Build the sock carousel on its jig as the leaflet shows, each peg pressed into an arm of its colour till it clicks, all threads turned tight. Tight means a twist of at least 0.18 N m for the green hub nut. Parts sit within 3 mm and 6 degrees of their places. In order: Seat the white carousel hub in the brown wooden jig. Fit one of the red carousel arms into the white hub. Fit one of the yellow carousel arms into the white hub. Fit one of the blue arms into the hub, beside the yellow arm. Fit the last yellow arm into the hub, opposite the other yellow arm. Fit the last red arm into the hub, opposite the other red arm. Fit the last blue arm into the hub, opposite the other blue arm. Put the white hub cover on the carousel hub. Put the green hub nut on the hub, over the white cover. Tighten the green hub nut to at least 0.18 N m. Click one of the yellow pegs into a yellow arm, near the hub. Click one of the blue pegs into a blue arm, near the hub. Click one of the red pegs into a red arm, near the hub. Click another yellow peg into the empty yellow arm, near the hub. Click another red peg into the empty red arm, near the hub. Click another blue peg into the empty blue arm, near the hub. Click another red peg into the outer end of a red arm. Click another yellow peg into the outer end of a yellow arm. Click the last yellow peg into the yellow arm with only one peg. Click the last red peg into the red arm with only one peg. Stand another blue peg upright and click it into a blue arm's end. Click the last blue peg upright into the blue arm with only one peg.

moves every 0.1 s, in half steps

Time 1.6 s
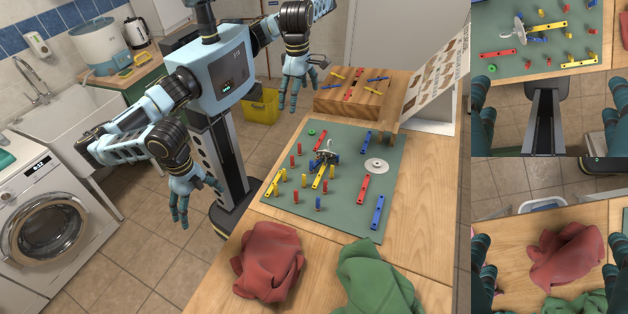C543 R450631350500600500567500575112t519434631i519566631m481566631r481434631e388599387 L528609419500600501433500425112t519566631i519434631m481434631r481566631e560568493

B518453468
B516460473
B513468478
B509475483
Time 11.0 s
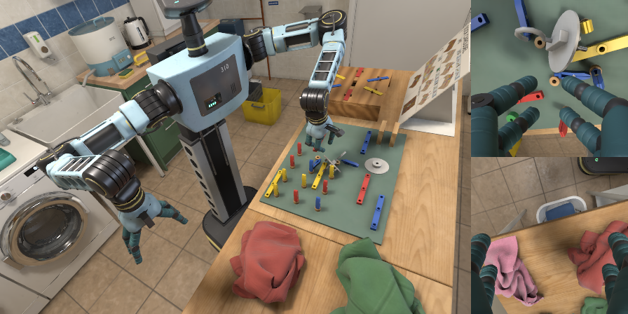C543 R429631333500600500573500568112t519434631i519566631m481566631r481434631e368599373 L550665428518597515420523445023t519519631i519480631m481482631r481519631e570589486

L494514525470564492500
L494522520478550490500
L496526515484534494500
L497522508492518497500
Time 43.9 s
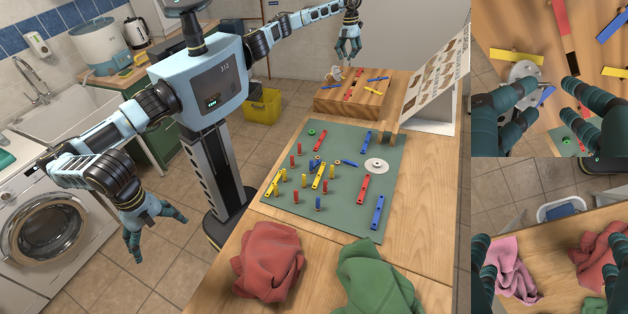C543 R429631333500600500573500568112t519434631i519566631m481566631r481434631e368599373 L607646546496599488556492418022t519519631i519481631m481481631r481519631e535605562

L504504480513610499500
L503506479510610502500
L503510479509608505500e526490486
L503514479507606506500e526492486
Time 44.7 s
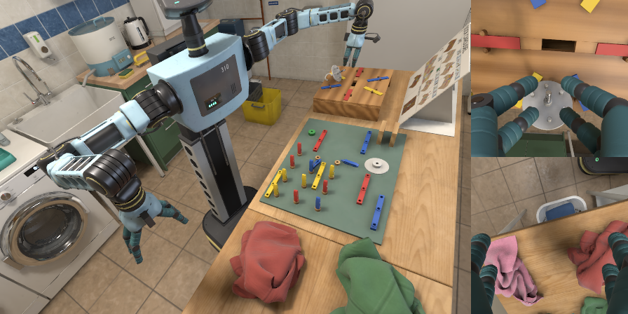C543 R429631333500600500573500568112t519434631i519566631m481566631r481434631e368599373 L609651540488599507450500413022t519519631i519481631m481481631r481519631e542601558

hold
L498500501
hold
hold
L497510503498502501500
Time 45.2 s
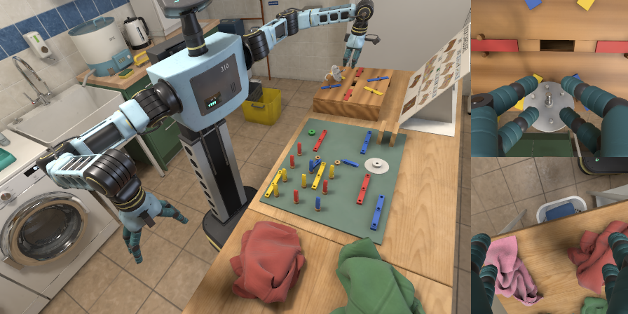C543 R429631333500600500573500568112t519434631i519566631m481566631r481434631e368599373 L609651540488599507448500415022t519519631i519481631m481481631r481519631e542601558

L494520507495502502500
L493536508493502503500
L491544509
L492542506
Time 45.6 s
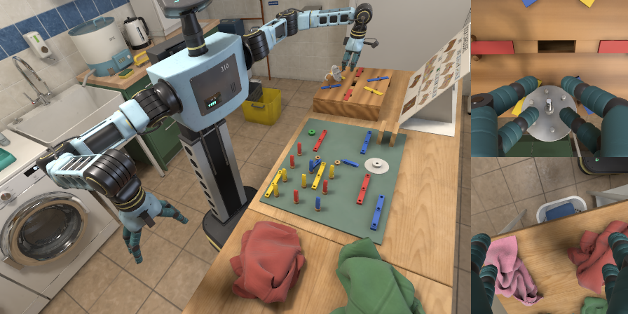C543 R429631333500600500573500568112t519434631i519566631m481566631r481434631e368599373 L608657541486599505447497415022t519519631i519481631m481481631r481519631e542601558

L491534504497500499500
L495520502
hold
hold
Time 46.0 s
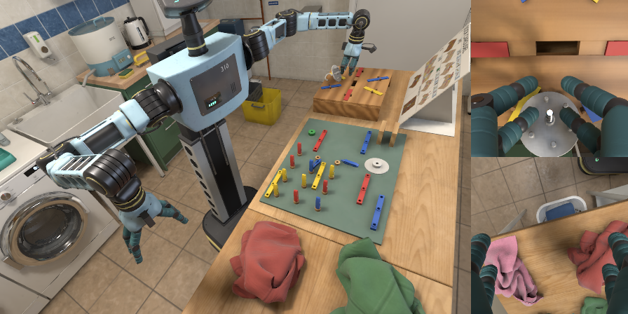C543 R429631333500600500573500568112t519434631i519566631m481566631r481434631e368599373 L607661542486599504447496415022t519519631i519481631m481481631r481519631e541601559

hold
Lt500495500i500504500m500505500r500496500
hold
Lt500495500i500504500m500505500
Lt500495500i500504500m500505500r500496500
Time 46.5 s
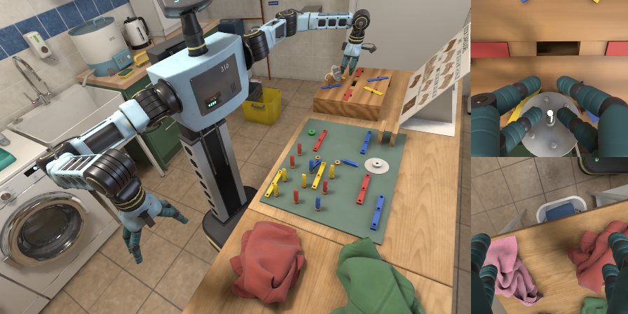C543 R429631333500600500573500568112t519434631i519566631m481566631r481434631e368599373 L607661542487599503447496415014t519515631i519484631m481485631r481516631e541601559

Lt500495500i500504500m500505500
Lt500495500i500504500m500505500r500496500
Lt500495500i500504500m500505500r500496500
Lt500495500i500504500m500505500
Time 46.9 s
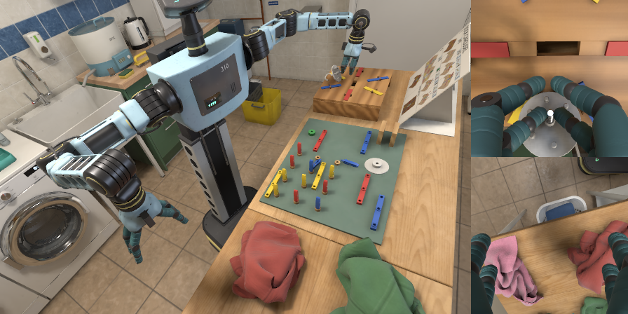C543 R429631333500600500573500568112t519434631i519566631m481566631r481434631e368599373 L607661542487599503447496415004t519509631i519488631m481490631r481512631e541601559

Li500504501m500501500r500501501
Li500504500m500500499r500501500
Li500505500
Lt500496499i500505498m500507498r500494498
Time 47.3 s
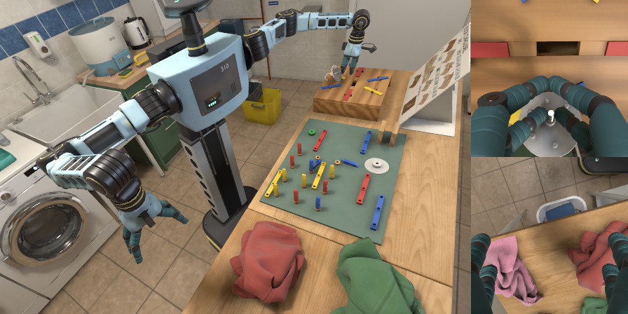C543 R429631333500600500573500568112t519434631i519566631m481566631r481434631e368599373 L607661542487599503447496415000t519506632i519492632m481491631r481513631e541601559

Lt500496498m500508498
Li500504497m500507498r500494498
hold
hold
L493486503
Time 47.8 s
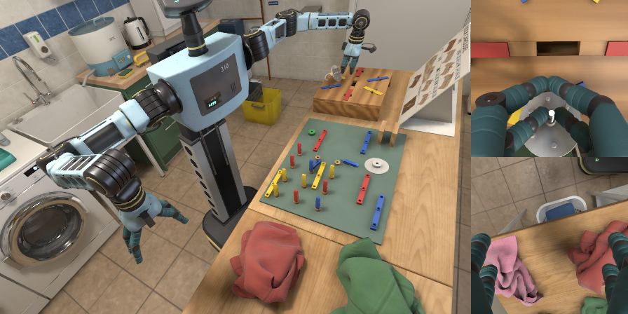C543 R429631333500600500573500568112t519434631i519566631m481566631r481434631e368599373 L607661542487599503447496415000t519504631i519492631m481492631r481512631e541601559

L487472506
L479452512
L474436514t500498499i500504498e477506513
L479428512e486500508
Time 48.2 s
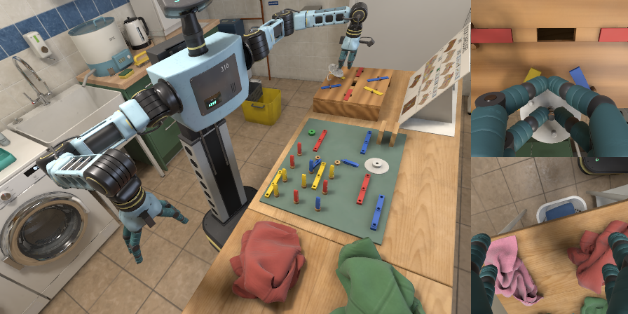C543 R429631333500600500573500568112t519434631i519566631m481566631r481434631e368599373 L604653543487599503447496415000t519504631i519492631m481492631r481512631e538601561

L488432508501492502500e497482503
L498446501506464499500e504470500
L506460495511432495500
L509474491515408493500
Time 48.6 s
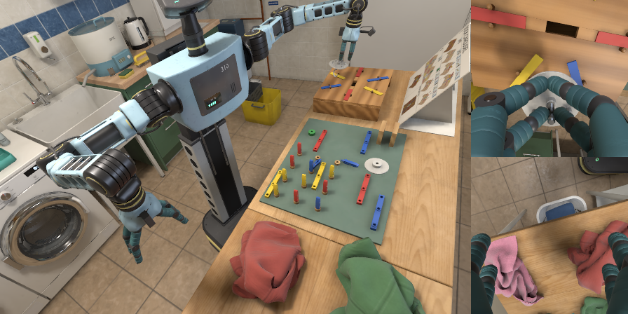C543 R429631333500600500573500568112t519434631i519566631m481566631r481434631e368599373 L604644543488599504469500405000t519504631i519492631m481492631r481512631e537598561

L511486491514396492500
L511494491514392492500
L511498491515390489500e507500497
L511498491515390489500t500498499e507504497
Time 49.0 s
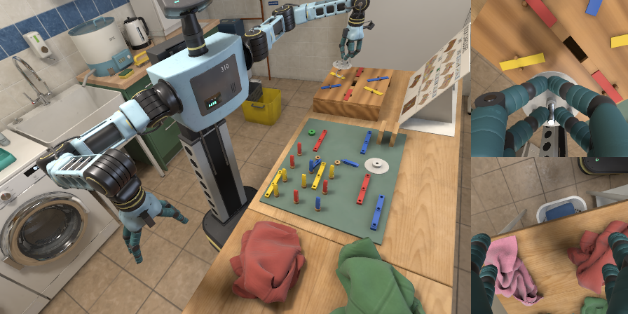C543 R429631333500600500573500568112t519434631i519566631m481566631r481434631e368599373 L607643542490599506532508406000t519504631i519492630m481492631r481512631e539597560

L511500491512390488500i500503499e507504497
L511498491512392488500e507502497
L509500491509392487500e505500498
L509500491509390487500e505500498
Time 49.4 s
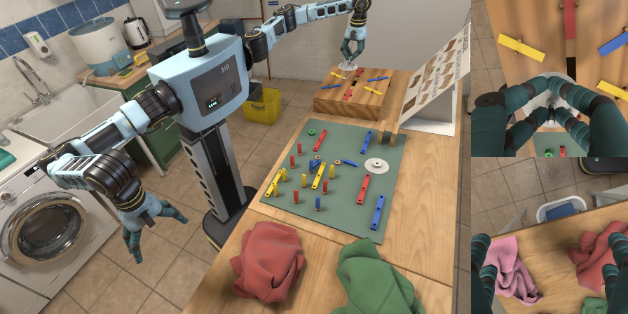C543 R429631333500600500573500568112t519434631i519566631m481566631r481434631e368599373 L609643540493600507578510438000t519505631i519491631m481492631r481512631e540597560

L509500491509390487500e507500497
L512502492508390488500e506502495
Re501502502 L512504492507394486500e506504495
L510508493505404487500
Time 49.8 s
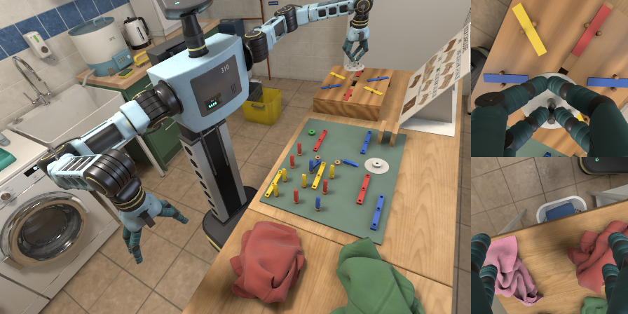C543 R429631333500600500573500568112t519434631i519566631m481566631r481434631e368600373 L611644539496600508600503506000t519505631i519491631m481492631r481512631e541598559

L506510495504422489500
L503508497501450493500
L499504498501476497500
hold
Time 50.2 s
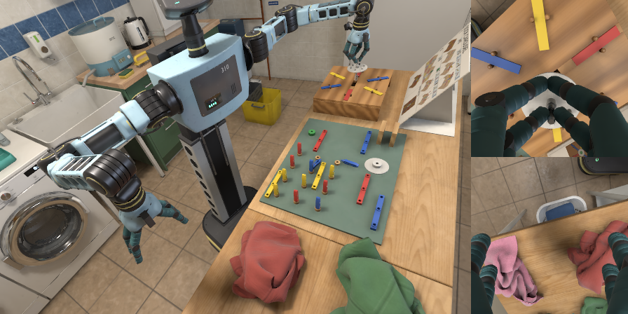C543 R429631333500600500573500568112t519434631i519566631m481566631r481434631e368600373 L612645538498600509594499534000t519505631i519491631m481492631r481512631e542598559

hold
hold
hold
hold
hold
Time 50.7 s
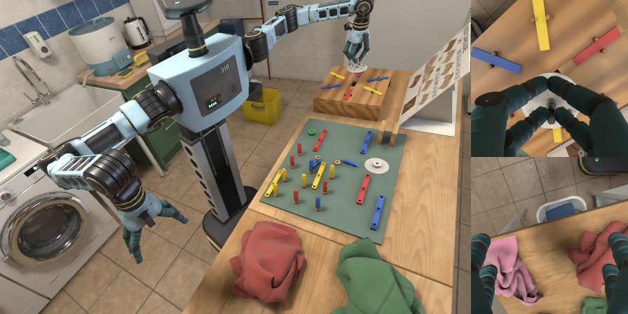C543 R429631333500600500573500568112t519434631i519566631m481566631r481434631e368600373 L612645538497600509594499534000t519505631i519491631m481492631r481512631e542598559

L497498503
hold
hold
hold
L496500500503496501500
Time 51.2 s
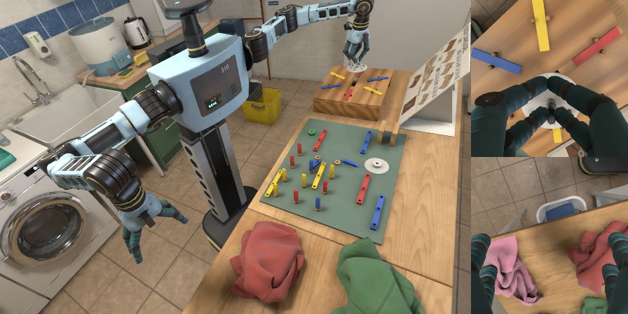C543 R429631333500600500573500568112t519434631i519566631m481566631r481434631e368600373 L612645538497600509594499534000t519505631i519491631m481492631r481512631e542598559

L494502501505490502500
L494502501506488504500
L495504502507488506500
L496504502506490504500
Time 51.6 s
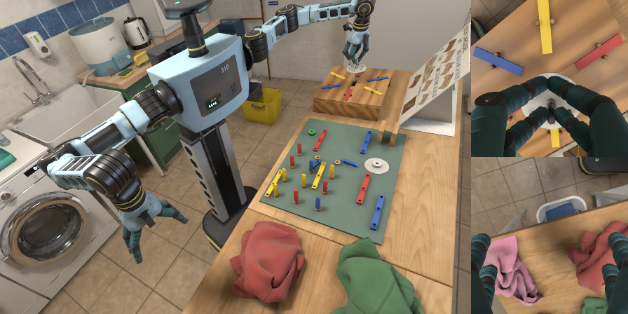C543 R429631333500600500573500568112t519434631i519566631m481566631r481434631e368600373 L611646538495599512592500540000t519505631i519491631m481492631r481512631e543597558

L496506502
L496510502
L496516502
L496530502
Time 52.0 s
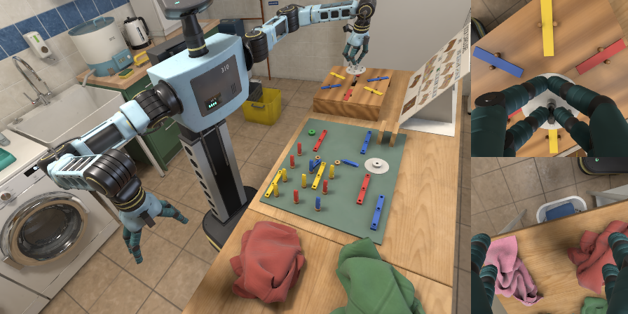C543 R429631333500600500573500568112t519434631i519566631m481566631r481434631e368600373 L611648538493599514591500542000t519505631i519491631m481492631r481512631e543597558

L498544501
L498554501
L498554501
L498542501
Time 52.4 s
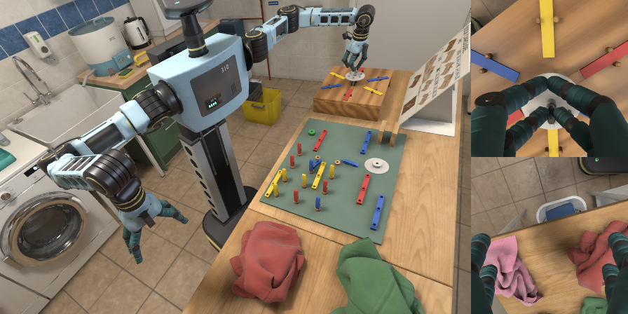C543 R429631333500600500573500568112t519434631i519566631m481566631r481434631e368600373 L611656538493599514591500542000t519505631i519491631m481492631r481512631e543597558

L498526501
hold
hold
hold
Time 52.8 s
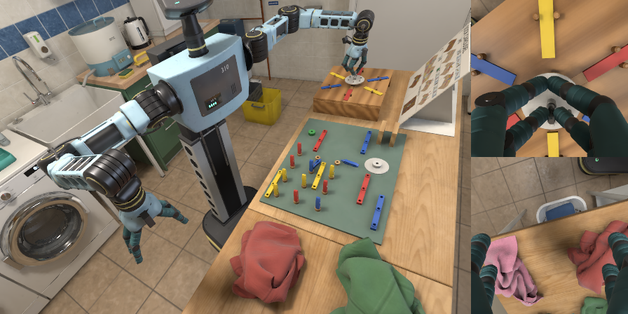C543 R429631333500600500573500568112t519434631i519566631m481566631r481434631e368600373 L611660538493599514591500542000t519505631i519491631m481492631r481512631e543597557

hold
hold
hold
L496500502
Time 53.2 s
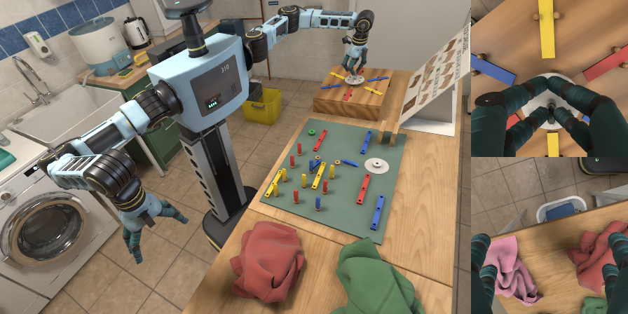C543 R429631333500600500573500568112t519434631i519566631m481566631r481434631e368600373 L611660538493599514591500542000t519505631i519491631m481492631r481512631e543597557

L497504499500498500500
L497508499
L498512501
L496518502
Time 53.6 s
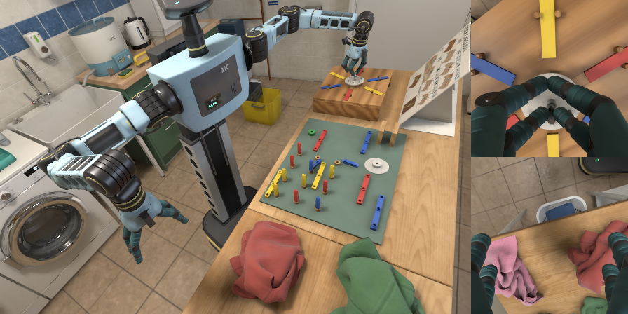C543 R429631333500600500573500568112t519434631i519566631m481566631r481434631e368600373 L611661538493599514590500543000t519505631i519491631m481492631r481512631e544597557

L496520502
L498516501500500500500
hold
hold
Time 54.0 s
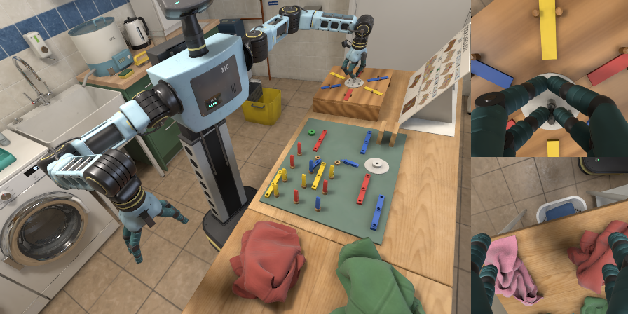C543 R429631333500600500573500568112t519434631i519566631m481566631r481434631e368600373 L611664538493599514590500543000t519505631i519491631m481492631r481512631e544597557

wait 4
L500500500
hold
Lt500499499
hold
hold
Lt500500499i500502499m500504498r500496499
L498498501t500506500i500496500m500498499r500500499
Lt500513501i500490501m500491500r500505500
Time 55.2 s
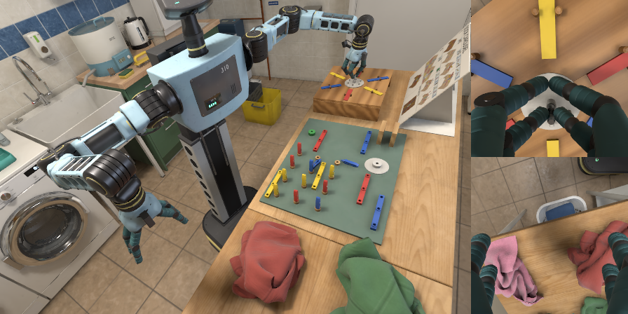C543 R429631333500600500573500568112t519434631i519566631m481566631r481434631e368600373 L611664538493599514590500543002t519509630i519490630m481491631r481512631e544597557

Lt500513501i500489501m500489500r500507500
hold
L498494501t500505500i500495500m500494500r500505500
Re501500502 L496474502500502500500t500502500e496506502
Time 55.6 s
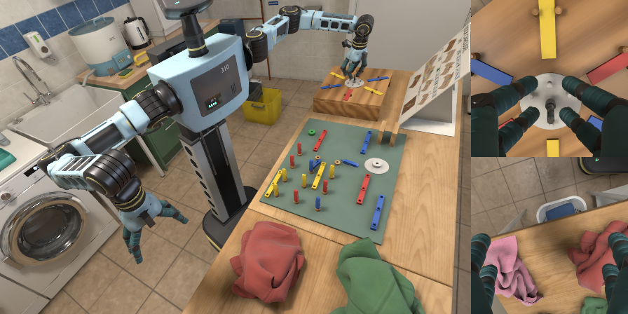C543 R429631333500600500573500568112t519434631i519566631m481566631r481434631e368600373 L611664538493599514590500543024t519520631i519480631m481481631r481519631e544597557

L494454496498508501500i500499500e494504505
L483442482497528503500e490504507
L473444464494554507500
L460464446493582510500
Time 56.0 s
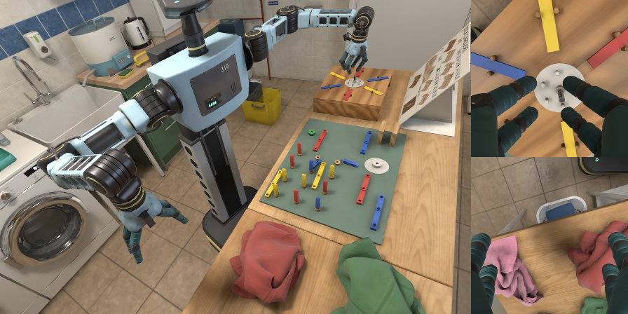C543 R429631333500600500573500568112t519434631i519566631m481566631r481434631e368599373 L609656535493599513595502530025t519521631i519480631m481480631r481520631e542598558

L452486434490600511500
L444504427491612513500e487500506
L443512425489614514500e490502507
L443516423488616512500e495504502
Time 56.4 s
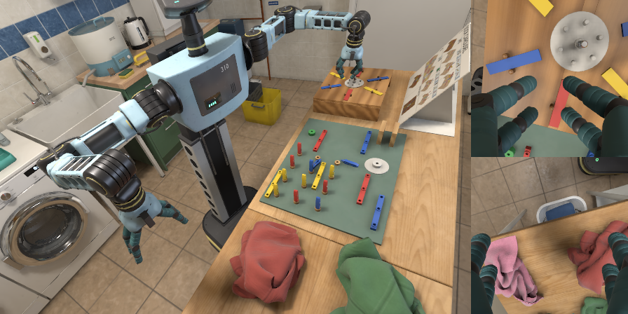C543 R429631333500600500573500568112t519434631i519566631m481566631r481434631e368599373 L600655522495599512591510461025t519521631i519480631m481480631r481520631e540598559

L445518424488616512500e498504501
L444518422489616509500e502502499
L443518423489616509500e506500495
L443518423489616509500e510500493
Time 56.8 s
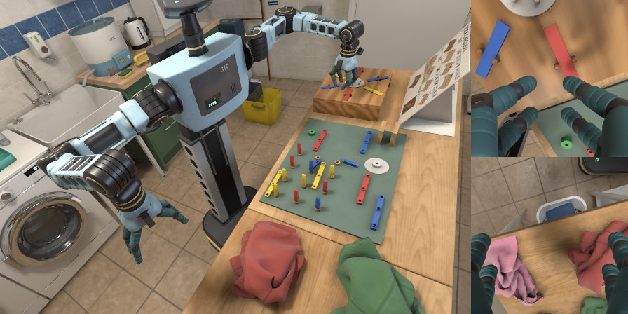C543 R429631333500600500573500568112t519434631i519566631m481566631r481434631e368599373 L590658508496599509545510411025t519521631i519480631m481480631r481520631e540598559

L443518423491616509500e514500492
L443518425491616509500e520500486
L443518425491616509500e523500483
L443518425491616509500
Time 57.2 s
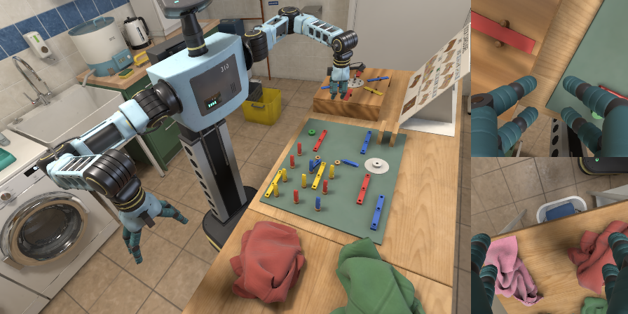C543 R429631333500600500573500568112t519434631i519566631m481566631r481434631e368599373 L581661495497600507478506403025t519521631i519480631m481480631r481520631e544598557

L443518423492616506500
L443518423491616504500
L443518423491616504500
L443518425493616503500
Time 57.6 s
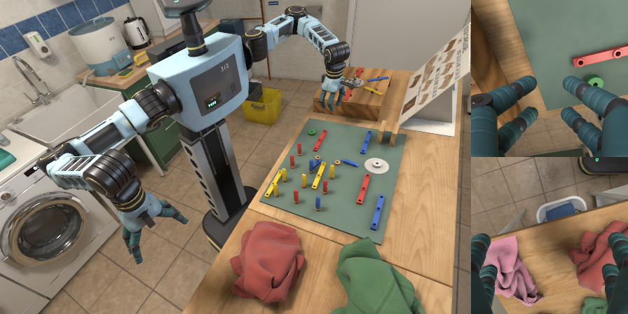C543 R429631333500600500573500568112t519434631i519566631m481566631r481434631e368599373 L572664482498600505421502439025t519521631i519480631m481480631r481520631e550597552

L445518424493616503500
L445518424493616503500
L445518424493616503500
L444520427494614501500
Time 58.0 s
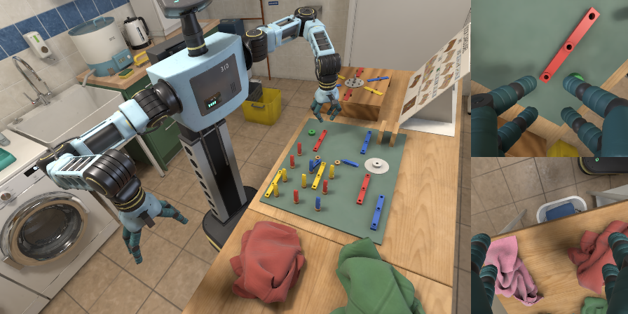C543 R429631333500600500573500568112t519434631i519566631m481566631r481434631e368599373 L563668468499600502400499504025t519521631i519480631m481480631r481520631e558598544

L446522430494608501500
L457528445496586500500
L472532462496560500500
L485526481498532501500
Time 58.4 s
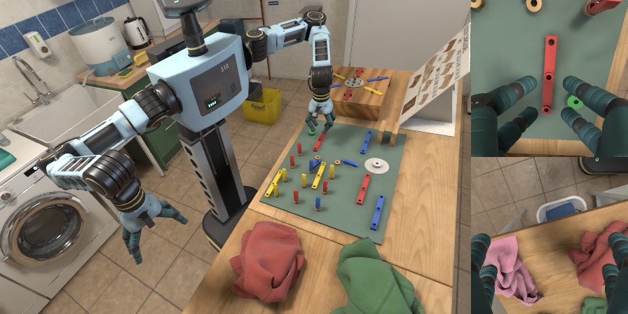C543 R429631333500600500573500568112t519434631i519566631m481566631r481434631e368599373 L556673459500600500414500550025t519521631i519480631m481480631r481520631e564601534

hold
hold
hold
hold
L501518502e504498494
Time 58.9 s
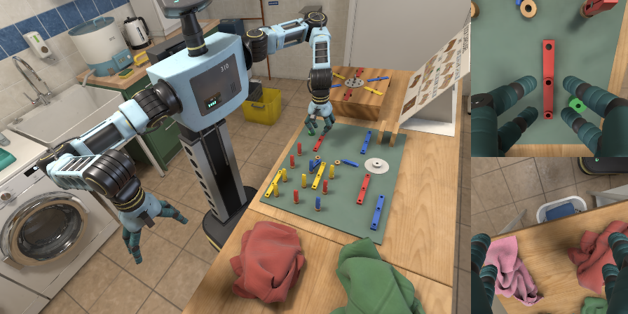C543 R429631333500600500573500568112t519434631i519566631m481566631r481434631e368599373 L555674458500600500415500553025t519521631i519480631m481480631r481520631e565601532

L501538502e506500493
L502562504
L502574504
L500572504
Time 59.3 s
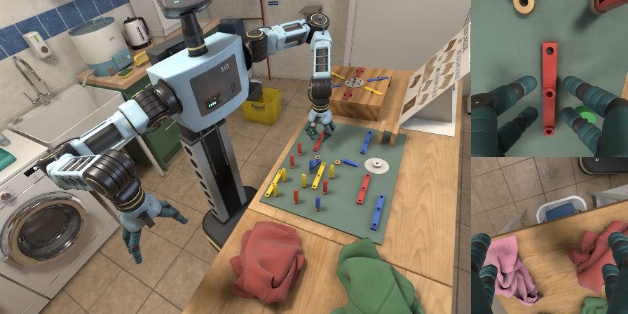C543 R429631333500600500573500568112t519434631i519566631m481566631r481434631e368599373 L556684458499600501415499553025t519521631i519480631m481480631r481520631e566602530

L499558503
L499534503
hold
hold
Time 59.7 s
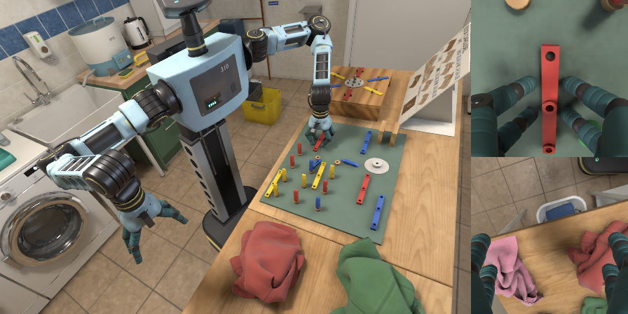C543 R429631333500600500573500568112t519434631i519566631m481566631r481434631e368599373 L556690459500600500415500553024t519520631i519480631m481480631r481520631e566604528

L499504503500502500500
hold
Lt500499500
hold
Lt500495500i500505500m500505500r500495500
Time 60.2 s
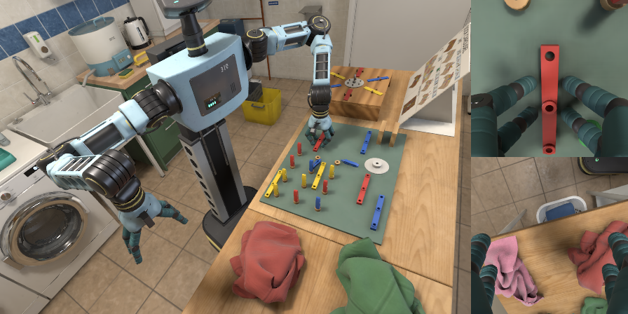C543 R429631333500600500573500568112t519434631i519566631m481566631r481434631e368599373 L556690459500600500415500553024t519520631i519480631m481480631r481520631e566604528

hold
Lt500495500
Lt500494500i500506500m500505500r500495500
Lt500495500i500506500m500505500r500495500
